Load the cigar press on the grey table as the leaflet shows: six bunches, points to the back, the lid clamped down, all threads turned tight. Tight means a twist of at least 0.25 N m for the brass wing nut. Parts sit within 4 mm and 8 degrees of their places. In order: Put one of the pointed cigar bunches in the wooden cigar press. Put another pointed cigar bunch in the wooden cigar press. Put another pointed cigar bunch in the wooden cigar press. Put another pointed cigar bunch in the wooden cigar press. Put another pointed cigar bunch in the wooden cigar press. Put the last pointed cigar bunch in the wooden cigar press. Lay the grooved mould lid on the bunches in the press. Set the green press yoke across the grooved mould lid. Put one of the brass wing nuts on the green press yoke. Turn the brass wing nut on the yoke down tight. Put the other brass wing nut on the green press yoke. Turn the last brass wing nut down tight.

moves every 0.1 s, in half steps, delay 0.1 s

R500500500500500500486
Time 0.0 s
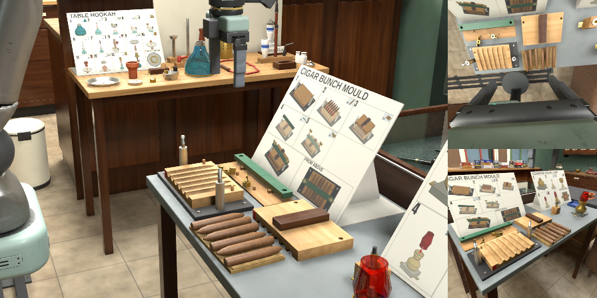C521 R500574541500600500539500408110e410520535

R499514496
R495538493500498500475
R493564488
R492584484500498500477
R491596482500496500500
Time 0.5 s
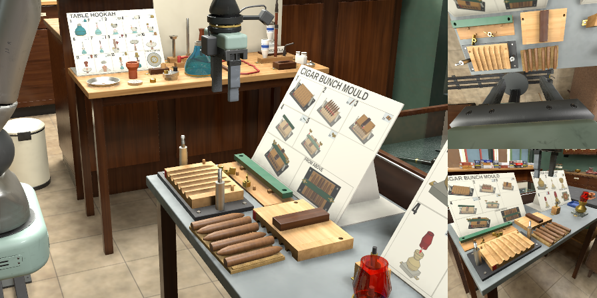C521 R499585539500600500540500408056e409519535

R489598483500496500485
R490598485
R491600486500498500490
R494602489
R495600491
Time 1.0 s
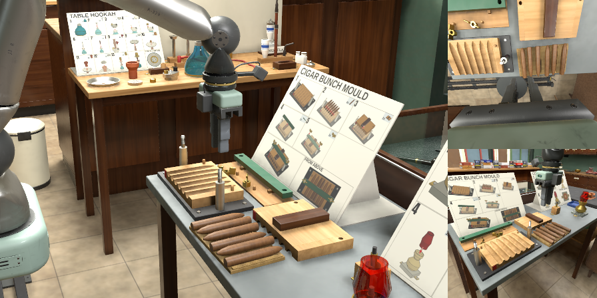C521 R497613535499600500543500410023e412520534

R498598494
R499596498
R500584500
R500560500
R500534500
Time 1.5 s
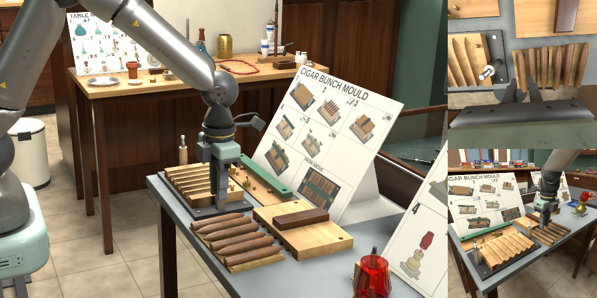C521 R496638534499600500543500410023e423525535

hold
hold
hold
hold
R498518501500498500500
R496536501
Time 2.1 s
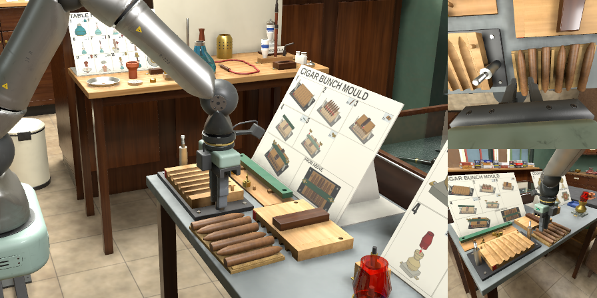C521 R496641534500600500543500410023e425527535

R499540503
R499534503
R499522503
R497512503
R499510503
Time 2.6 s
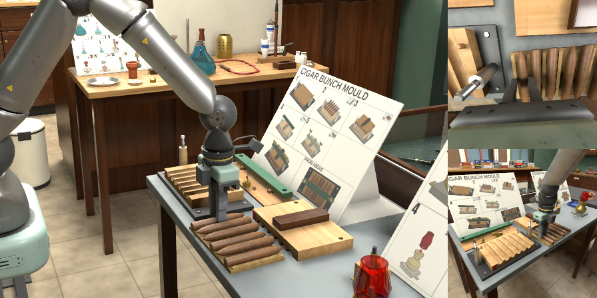C521 R496649534500600500544500410023e429529536

R501510502
R500506500
hold
hold
hold
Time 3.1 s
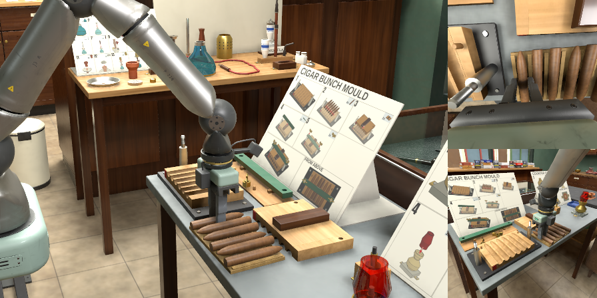C521 R495651535500600500544500410023e430530536

R500500500500500500490
hold
hold
hold
R500486500499500498494
R500460500
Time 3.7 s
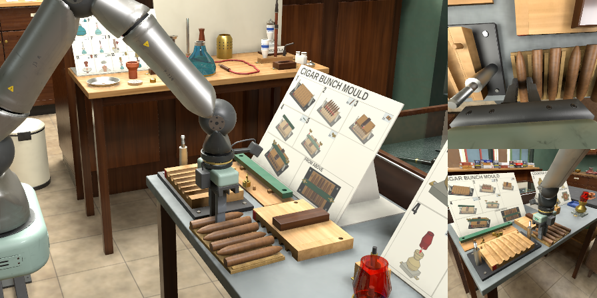C521 R495651535500600500544500410017e430530536

R500432500500500500500
R501410502
R495402515
R488408537
R481430563501502502500
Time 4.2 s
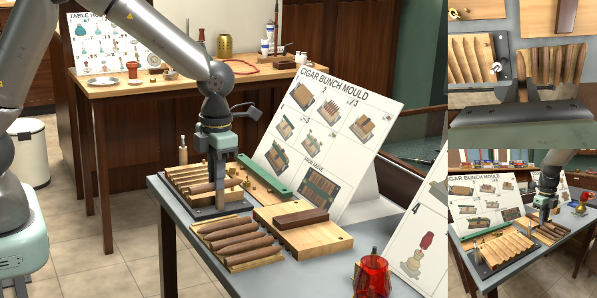C521 R495629537501600500544500410017e419523536

R475460586
R471484600500502500500
R470498603500502500500
R470500603500502500500
R468500604500502500500
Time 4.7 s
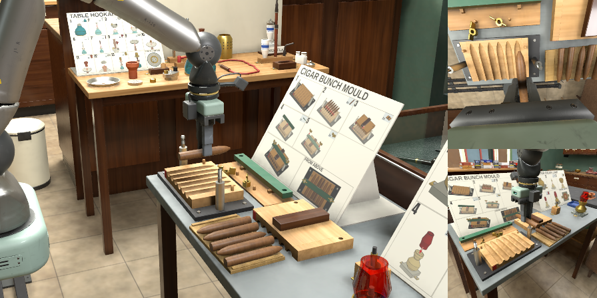C521 R487622562500600500542500409017e411520541

R469502606500502500500
R470506603
R473526593503502501500
R476554577
R484576553500502500500
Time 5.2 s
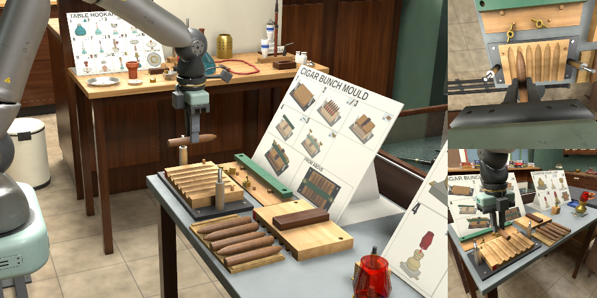C521 R479626589500600500540500408017e411522549

R493588526
R498580507
R500558500
R500532500
R500512500
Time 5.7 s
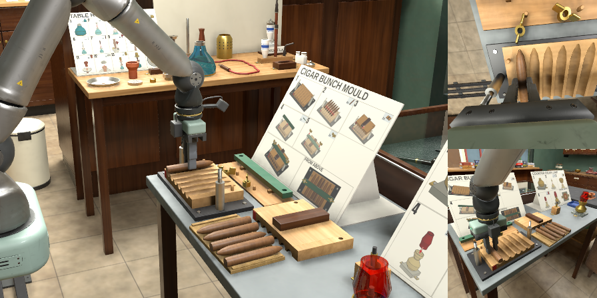C521 R478645595500600500539500408017e419528557

hold
hold
hold
R500500500500500500510
R500500500500500500505
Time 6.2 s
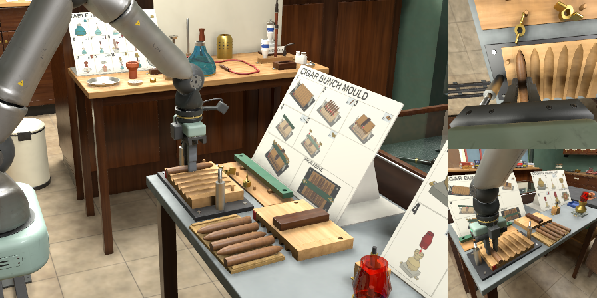C521 R478646595500600500539500408018e420528558

hold
hold
R500486500
R500462500
R502434495500504500500
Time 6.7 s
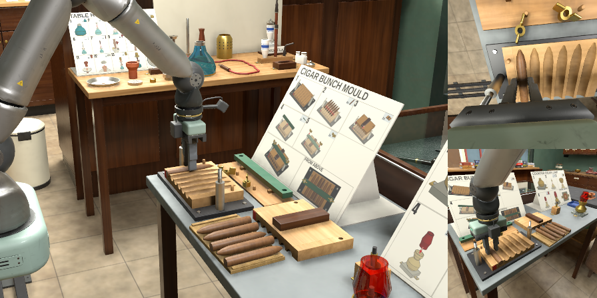C521 R478644595500600500539500408022e419528557

R505414490500514500500
R507416474500534500500
R513436455500560500500
R519464442500578500500
R521486437500584500500
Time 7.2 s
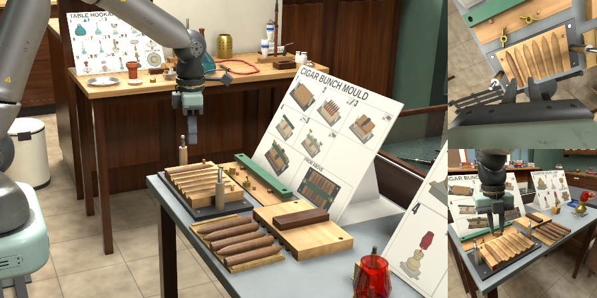C521 R480624587501600500506500400022e410522551

R521498437500584500500
R521502437500584500500
R521500437500584500500
R520500435500584500500
R518500435500584500500
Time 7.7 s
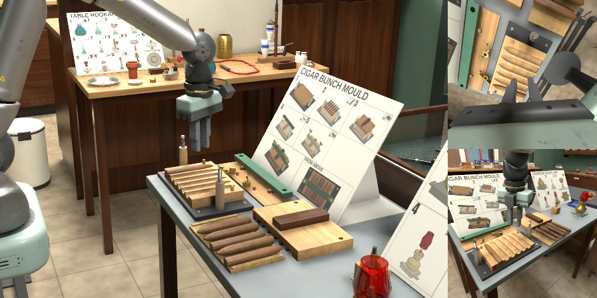C521 R486623569500600500432500427022e409521548

R519502437500584500500
R519500437500584500500
R521500437500584500500
R521500437500584500500
R521500437500584500500
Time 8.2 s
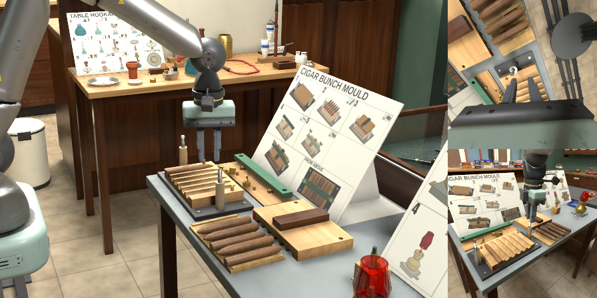C521 R491623552500600500400500500022e411522547

R521500437500584500500
R519500437500584500500
R519510437498584501500
R519524437498582501500
R517550449500568500500
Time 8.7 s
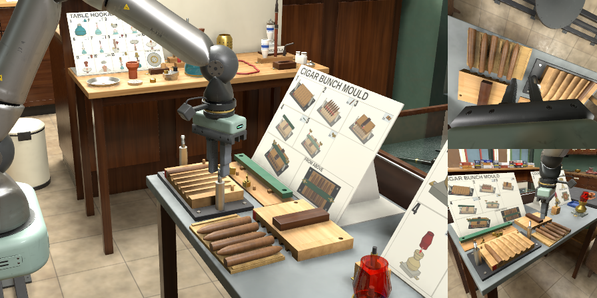C521 R497625534500600500431500573022e417524547

R511578466499544498500
R506584483499524498500
R502564493
R499538498
R501516502
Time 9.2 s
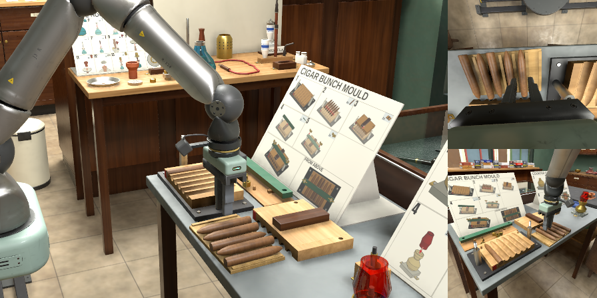C521 R499643527500600500456500590022e428531550

hold
hold
hold
R500516500
R498532501
R500536500
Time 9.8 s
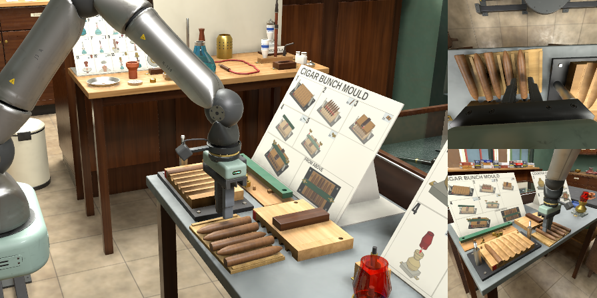C521 R499645528500600500456500590022e430532550

R500528500
R500516500
hold
hold
hold
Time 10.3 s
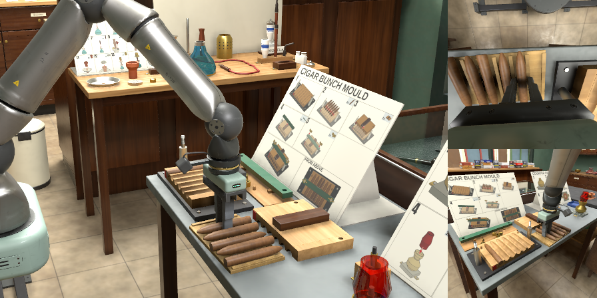C521 R499651528500600500456500590022e433535551

R500500500500500500491
hold
hold
hold
R500486500500500500494
R500462500
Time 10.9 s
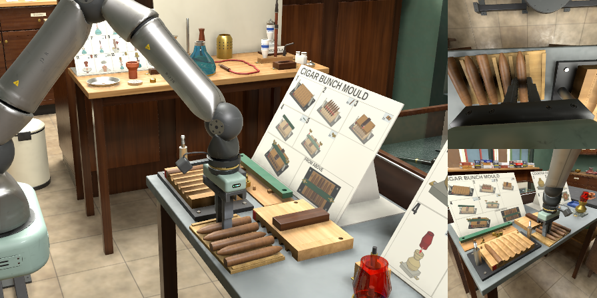C521 R499651528500600500456500590017e433535551

R500432500
R498410501
R496400508499486503500
R494404524499466503500
R489428538500446500500
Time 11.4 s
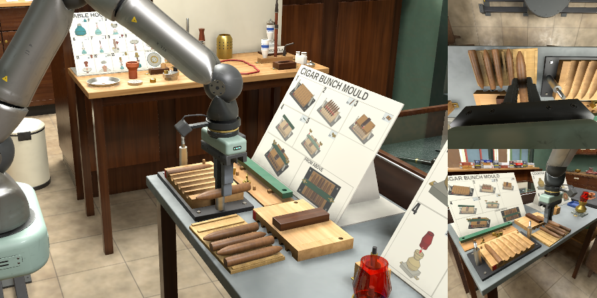C521 R498629529500600500449500586017e423528549

R485460551500426500500
R482486556501416502500
R483498558501416502500
R483500558500416500500
R484500559500414500500
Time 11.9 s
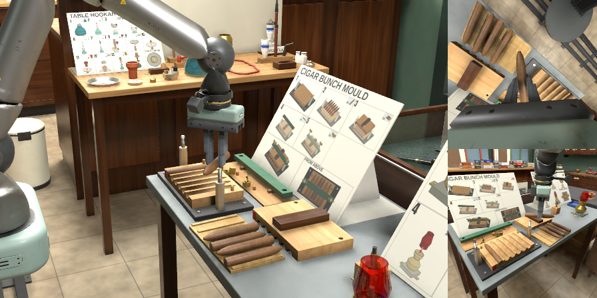C521 R494621543500600500405500530017e414522547

R482500560500416500500
R481500558501416502500
R481500558501414502500
R483500558502416499500
R483500558502416499500
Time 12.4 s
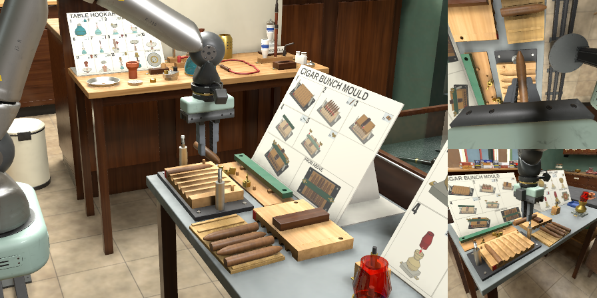C521 R489621560500600500413500450017e410521546

R483500558500414500500
R483500558500414500500
R483500558501416502500
R483502558501416502500
R481506558500414500500
